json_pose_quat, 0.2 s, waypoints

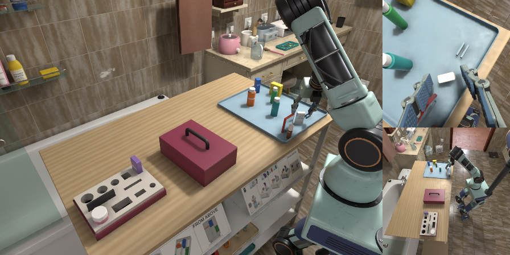R 239 -452 78, 18 -36 -92, -90 -44 -1, 60. Base. Camera 126 610 706, 44 -67 -60, -85 -53 -3
{"arm": {"position": [0.239, -0.452, 0.078], "rotation": [0.105, 0.830, -0.519, 0.175], "gripper": 0.060}, "base": [0.000, 0.000, 0.000]}

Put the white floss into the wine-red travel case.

{"arm": {"position": [0.239, -0.452, 0.066], "rotation": [0.105, 0.830, -0.518, 0.175]}}
